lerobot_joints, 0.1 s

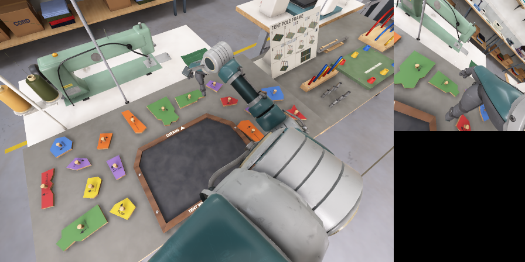R joints 1 44 15 105 37 -76 14, 493 -434 162, 1 0 -100, 97 -25 1, 96, tips 15 -12 123, 23 105 124, 6 106 125, -10 40 66, -21 39 60. Torso joints 811. Base. Head -44 59. Camera 100 -53 696, 36 -35 -86, -70 -72 0
{"j1.pos": 0.9, "j2.pos": 44.1, "j3.pos": 14.8, "j4.pos": 105.2, "j5.pos": 36.6, "j6.pos": -75.6, "j7.pos": 14.4, "grip.pos": 100, "thumb_x.pos": 15.1, "thumb_y.pos": -12.1, "thumb_z.pos": 123.1, "index_x.pos": 23.2, "index_y.pos": 105.0, "index_z.pos": 124.4, "middle_x.pos": 6.1, "middle_y.pos": 106.1, "middle_z.pos": 125.3, "ring_x.pos": -9.8, "ring_y.pos": 40.1, "ring_z.pos": 66.3, "little_x.pos": -21.5, "little_y.pos": 39.3, "little_z.pos": 59.7, "t1.pos": 811.2, "forward.pos": 0.0, "left.pos": 0.0, "turn_left.pos": 0.0, "pan.pos": -44.3, "tilt.pos": 59.3}

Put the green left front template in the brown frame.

{"j1.pos": 2.2, "j2.pos": 43.5, "j3.pos": 13.1, "j4.pos": 102.7, "j5.pos": 35.8, "j6.pos": -74.0, "j7.pos": 13.7, "grip.pos": 83, "thumb_x.pos": 15.1, "thumb_y.pos": -0.6, "thumb_z.pos": 124.2, "index_x.pos": 23.7, "index_y.pos": 90.2, "index_z.pos": 125.1, "middle_x.pos": 6.1, "middle_y.pos": 94.1, "middle_z.pos": 125.3, "ring_x.pos": -9.8, "ring_y.pos": 40.2, "ring_z.pos": 66.1, "little_x.pos": -21.3, "little_y.pos": 39.3, "little_z.pos": 59.7, "t1.pos": 811.1, "forward.pos": -0.1, "left.pos": -0.1, "turn_left.pos": 0.0, "pan.pos": -44.2, "tilt.pos": 59.3}
